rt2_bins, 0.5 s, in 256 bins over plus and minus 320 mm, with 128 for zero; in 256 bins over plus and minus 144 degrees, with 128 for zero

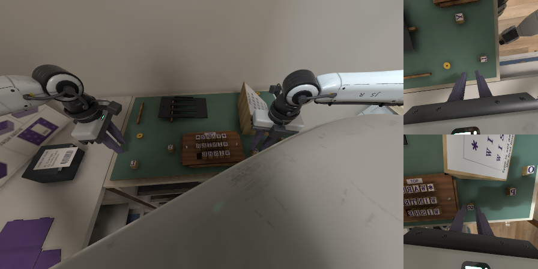R 256 -345 66, 0 1 -100, -61 -79 -1, 29. L 492 109 84, 0 0 -100, -91 41 0, 29. Base. Head -28 55. Camera 133 -34 512, 50 -27 -82, -48 -88 0

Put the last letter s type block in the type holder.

0 128 128 126 127 128 138 197 128 128 128 128 128 128 197 128 128 128 128 128
